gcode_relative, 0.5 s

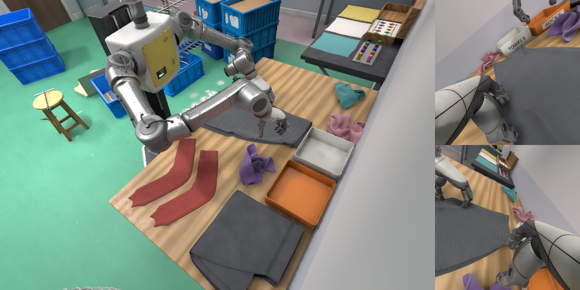R 730 -146 921, -5 -6 -100, 64 77 -8, 60, tips 12 13 134, 24 89 135, 7 89 135, -12 89 131. L 605 110 819, 3 0 -100, -99 12 -3, 59, tips 12 -13 134, 25 -88 136, 7 -89 135, -11 -90 131. Base. Camera 866 -761 1601, -34 53 -78, 89 46 -7

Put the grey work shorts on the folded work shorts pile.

T1 G91 G1 X-43.8 Y10.4 Z-9.3 A1.1 B-1.1 C-15.3 S59.2
T2 G91 G1 X0.0 Y0.0 Z0.0 A0.0 B0.0 C0.0 S60.4
T2 M100 (index) 0.5 -0.8 -1.1
T2 M100 (ring) 0.0 1.2 0.0
